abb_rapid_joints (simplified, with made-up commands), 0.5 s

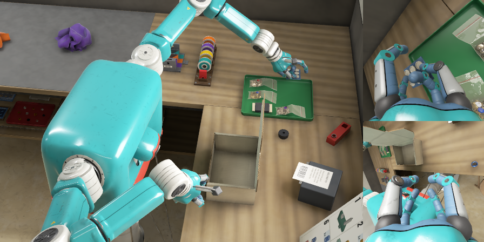R joints 115 96 -84 129 -44 62 9, 336 -205 315, 13 57 -81, -67 -55 -49, 30, tips 0 -22 123, 22 0 123, 0 21 123, -22 0 123. L joints 90 97 -118 91 -100 21 -51, 518 619 83, 63 15 -76, 22 -97 -1, 44, tips 0 -2 117, 47 0 123, 0 -60 126, 17 0 79. Torso joints 419. Base. Camera 569 -1098 1454, -20 69 -69, 96 27 -1
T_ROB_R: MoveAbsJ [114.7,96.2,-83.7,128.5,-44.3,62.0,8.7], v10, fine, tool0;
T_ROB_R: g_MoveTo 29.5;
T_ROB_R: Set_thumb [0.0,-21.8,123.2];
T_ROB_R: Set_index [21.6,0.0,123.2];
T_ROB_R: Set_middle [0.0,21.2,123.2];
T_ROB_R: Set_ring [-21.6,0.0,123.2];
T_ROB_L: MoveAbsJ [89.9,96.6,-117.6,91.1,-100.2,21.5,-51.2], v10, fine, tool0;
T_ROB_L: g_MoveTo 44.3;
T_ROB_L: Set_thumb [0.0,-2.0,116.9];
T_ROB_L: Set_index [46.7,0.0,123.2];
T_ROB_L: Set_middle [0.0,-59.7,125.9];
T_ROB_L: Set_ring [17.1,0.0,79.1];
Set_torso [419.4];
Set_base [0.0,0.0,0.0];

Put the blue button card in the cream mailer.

T_ROB_R: MoveAbsJ [114.6,96.2,-83.8,128.6,-44.4,61.9,8.7], v10, fine, tool0;
T_ROB_R: g_MoveTo 29.4;
T_ROB_R: Set_thumb [0.0,-21.6,123.5];
T_ROB_R: Set_index [22.2,0.0,123.2];
T_ROB_R: Set_ring [-22.2,0.0,123.2];
T_ROB_L: MoveAbsJ [91.3,98.3,-116.7,92.3,-99.0,23.7,-53.0], v30, fine, tool0;
T_ROB_L: g_MoveTo 29.3;
T_ROB_L: Set_thumb [0.0,-16.9,103.7];
T_ROB_L: Set_index [46.8,0.0,123.1];
T_ROB_L: Set_middle [0.0,-26.2,125.4];
T_ROB_L: Set_ring [17.0,0.0,79.5];
Set_base [0.1,0.0,0.0];
